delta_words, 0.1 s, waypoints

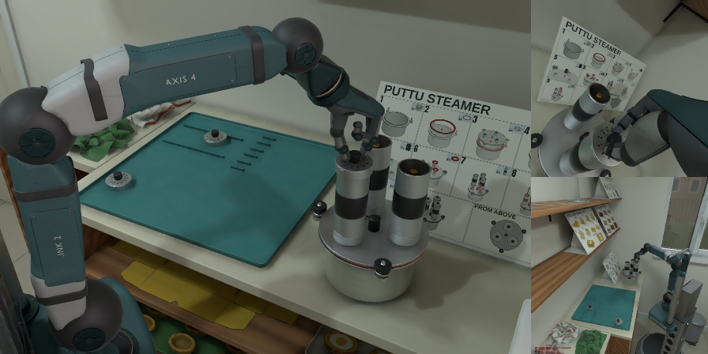R 139 484 794, 0 100 0, 94 0 33, 7, tips 16 32 124, 16 62 125, 7 45 62. Base. Camera 781, -1 56 83, 100 2 0

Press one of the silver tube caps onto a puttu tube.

R down 8 close 7t502512497i502488496m500500501 B500500500
